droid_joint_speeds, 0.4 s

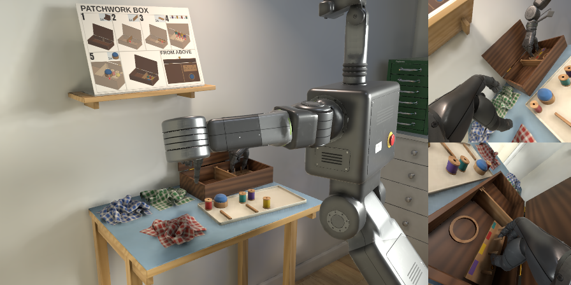R joints 79 42 -100 66 124 -44 -74, 576 -229 46, 16 -3 -99, 24 97 1, 25, tips 15 20 124, 15 73 125, 6 45 63, -10 43 56, -22 41 51. L joints 95 68 -110 122 46 -23 42, 462 176 171, 26 -21 -94, -73 60 -34, 73, tips 15 -2 125, 24 -90 126, 6 -91 125, -10 -40 66, -21 -39 60. Torso joints 321. Base. Camera -393 1082 604, 62 -74 -26, -77 -64 -2

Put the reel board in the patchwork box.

[-0.02, -0.01, 0.01, -0.01, 0.00, 0.01, -0.01, 0.90, 0.000, 0.000, 0.000, 0.000, 0.000, 0.000, 0.000, 0.000, 0.000, 0.000, 0.000, 0.000, 0.000, 0.000, 0.000, 0.00, 0.00, 0.00, 0.00, 0.00, 0.00, 0.00, 0.24, 0.000, 0.000, 0.000, 0.000, 0.000, 0.000, 0.000, 0.000, 0.000, 0.000, 0.000, 0.000, 0.000, 0.000, 0.000, 0.000, 0.000, 0.000, 0.000]
